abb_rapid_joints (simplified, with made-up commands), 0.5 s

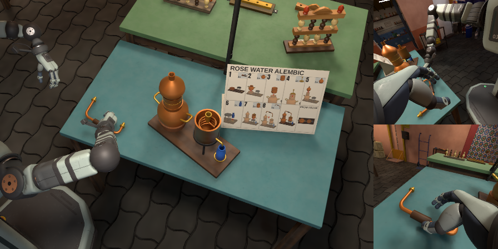R joints 123 44 24 120 -6 14 -24, 484 -117 62, -5 61 -79, 100 8 0, 43, tips 13 11 104, 20 67 105, 5 67 105, -8 34 56. L joints 138 26 26 95 -24 -64 -42, 419 81 236, -50 -10 -86, -14 99 -3, 45, tips 13 -11 105, 20 -68 105, 5 -68 105, -8 -34 56. Torso joints 594. Base. Camera -2 -906 1427, 43 30 -85, 60 -80 1
T_ROB_R: MoveAbsJ [122.8,43.9,23.5,120.3,-6.2,14.3,-24.3], v10, fine, tool0;
T_ROB_R: g_MoveTo 43.2;
T_ROB_R: Set_thumb [12.9,11.2,104.3];
T_ROB_R: Set_index [20.0,67.1,105.4];
T_ROB_R: Set_middle [5.4,67.0,105.1];
T_ROB_R: Set_ring [-8.4,33.7,55.7];
T_ROB_L: MoveAbsJ [138.3,26.3,26.1,95.0,-23.5,-64.3,-42.1], v10, fine, tool0;
T_ROB_L: g_MoveTo 44.9;
T_ROB_L: Set_thumb [12.6,-10.8,104.7];
T_ROB_L: Set_index [20.3,-68.2,105.1];
T_ROB_L: Set_middle [5.4,-68.3,105.4];
T_ROB_L: Set_ring [-8.1,-33.9,55.6];
Set_torso [594.0];
Set_base [0.0,0.0,0.0];

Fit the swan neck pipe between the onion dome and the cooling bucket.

T_ROB_R: MoveAbsJ [114.8,39.7,25.7,117.7,-9.9,18.7,-25.3], v80, fine, tool0;
T_ROB_R: Set_thumb [13.0,11.1,104.3];
T_ROB_R: Set_index [19.8,66.9,105.2];
T_ROB_R: Set_middle [5.3,67.1,105.0];
T_ROB_R: Set_ring [-8.5,33.6,55.2];
T_ROB_L: g_MoveTo 45.2;
T_ROB_L: Set_thumb [12.7,-10.8,104.7];
T_ROB_L: Set_index [20.3,-68.4,105.2];
T_ROB_L: Set_ring [-8.1,-34.1,55.2];
